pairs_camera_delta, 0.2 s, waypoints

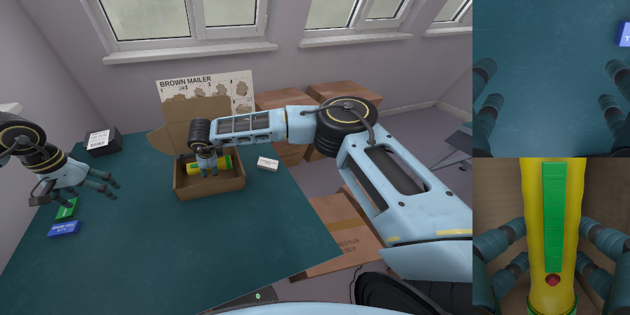R -104 31 603, -8 40 91, -21 -90 37, 35, tips 19 -25 130, 19 27 131, -19 26 131, -19 -25 130. L -408 105 447, 0 68 74, -98 16 -15, 93, tips 19 55 131, 19 -55 132, -19 -55 132, -19 55 131. Base. Head -9 47. Camera 533, 0 -68 -74

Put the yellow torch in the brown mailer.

R: position x=-2 y=+11 z=+23 rotation rx=+0.2 ry=-0.2 rz=+0.0 grip=-14 thumb thumb_x=+0 thumb_y=+16 thumb_z=-5 index index_x=+0 index_y=-28 index_z=-11 middle middle_x=+0 middle_y=-27 middle_z=-10 ring ring_x=+0 ring_y=+26 ring_z=-9 | L: position x=+0 y=+0 z=+0 grip=+1 thumb thumb_x=+0 thumb_y=+0 thumb_z=+0 index index_x=+0 index_y=+0 index_z=+0 middle middle_x=+0 middle_y=+0 middle_z=+0 ring ring_x=+0 ring_y=+0 ring_z=+0 | base forward=+0 left=+0 turn_left=+0.0
